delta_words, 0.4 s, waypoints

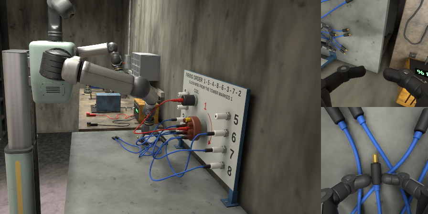R -34 595 1515, 2 97 25, 98 -7 19, 14, tips 0 -14 129, 23 103 129, 0 18 131, -23 103 129. L -231 345 1820, 29 92 -27, -25 34 91, 24, tips 0 22 129, 23 -102 129, 0 -20 131, -23 -101 130. Base. Camera 602, 1 23 97, 100 -6 0

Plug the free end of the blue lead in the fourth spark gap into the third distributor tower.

R down 2 near 1 tipaway 1 close 14t500505498i500499501m500495498r500500500 L right 0 close 1t500500500i500500500m500500500r500498499 B500500500
